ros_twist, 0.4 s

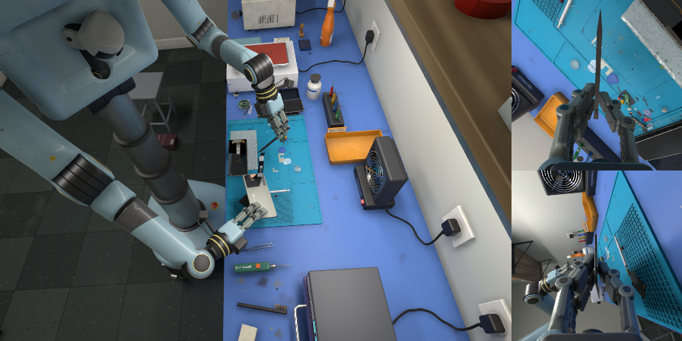R 492 79 99, -2 97 -26, -7 -26 -96, 3. L 362 325 107, 36 -2 -93, -93 9 -36, 6. Camera 749 -147 853, -40 35 -85, 74 67 -6

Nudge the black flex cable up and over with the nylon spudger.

right_twist: {linear: {x: 0.000, y: 0.000, z: 0.000}, angular: {x: 0.00, y: 0.00, z: 0.00}}
right_gripper: {position: 0.000}
left_twist: {linear: {x: 0.037, y: 0.069, z: 0.075}, angular: {x: -0.19, y: 0.05, z: 0.65}}
left_gripper: {position: 0.000}
